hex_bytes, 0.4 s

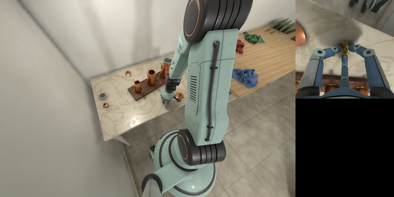R 143 680 382, 0 100 -1, -96 0 -27, 21, tips 0 -18 146, 16 9 147, -16 9 147. Base. Camera 701, 0 86 51, 100 0 0

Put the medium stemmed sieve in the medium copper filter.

8137F9722800800800D9180080080080080080080F7FD7F3800800800
